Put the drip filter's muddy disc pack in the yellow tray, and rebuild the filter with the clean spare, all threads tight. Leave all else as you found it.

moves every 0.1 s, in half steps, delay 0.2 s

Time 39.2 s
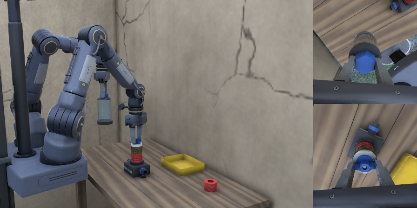C510 R475608621501600500543500590041e436492585 L432564670500600500492500400037e381496611

R496498498500378502500
R496498498500380502500
R496498498500378502500
R496498498500380502500
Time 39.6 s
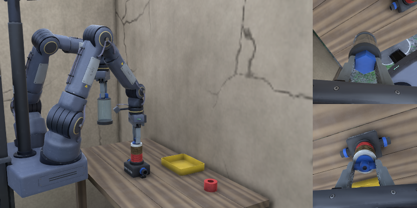C510 R475608621501600500458500591041e442492578 L431564670500600500492500400037e381496611

R496498496500378502500
R496498496500380502500
R496498496498380502500
R496498496498380500500
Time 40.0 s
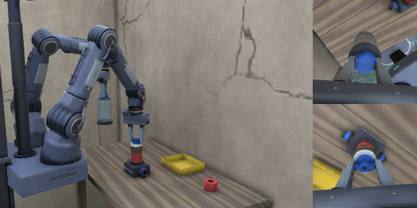C510 R475608621500600501403500526041e448493573 L431564670500600500492500400037e381496611

R498498496498380500500
R498498496498378500500
R498498496498378500500
R498498496498380500500
